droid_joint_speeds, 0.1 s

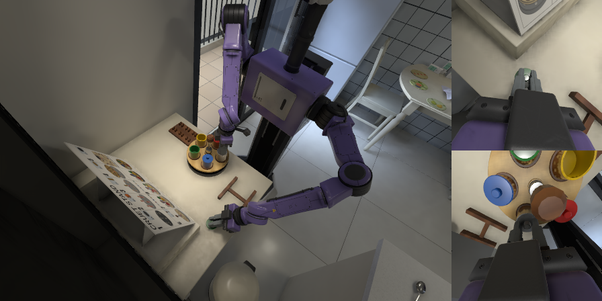R joints 149 -7 35 115 -9 -42 99, 386 -26 125, 0 0 -100, -61 -79 0, 24. L joints 94 47 55 88 -53 -18 -30, 624 170 35, 46 -54 -71, -76 -65 0, 13. Torso joints 719. Base. Camera 874 325 885, -51 -35 -79, -69 71 14

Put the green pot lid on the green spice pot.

[0.37, 0.26, 0.07, -0.04, 0.18, -0.54, 0.03, 0.75, 0.22, -0.02, 0.20, 0.34, 0.20, -0.49, -0.12, 1.00, -0.003, 0.000, 0.000, 0.00]
